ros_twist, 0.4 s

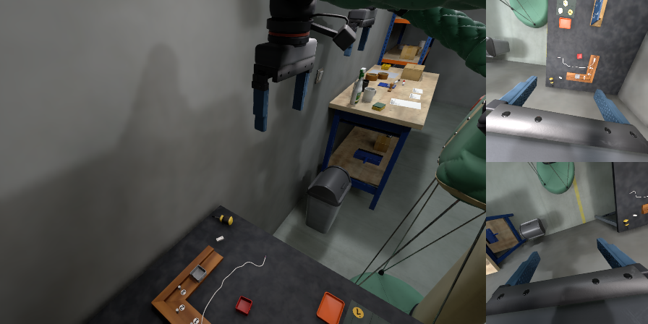R 542 38 617, 0 0 -100, 0 100 0, 110. L 447 619 601, 0 0 -100, 0 100 0, 110. Camera 218 977 789, 54 -60 -58, -74 -67 0

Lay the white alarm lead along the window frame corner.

right_twist: {linear: {x: 0.001, y: -0.001, z: 0.000}, angular: {x: 0.00, y: 0.00, z: 0.00}}
right_gripper: {position: 0.110}
left_twist: {linear: {x: 0.009, y: -0.003, z: -0.012}, angular: {x: -0.01, y: 0.01, z: -0.23}}
left_gripper: {position: 0.107}
